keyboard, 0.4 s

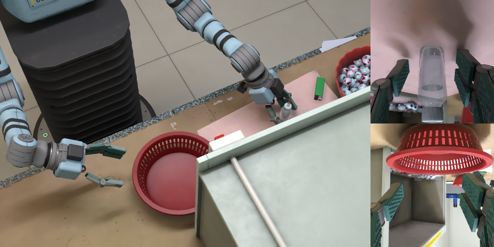R -174 1170 577, 89 46 3, -4 0 100, 72. L 273 1271 792, 54 81 -23, 40 -1 91, 58. Camera 1304, 0 86 52, 100 1 0

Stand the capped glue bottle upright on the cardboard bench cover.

L> a17 r20 w7
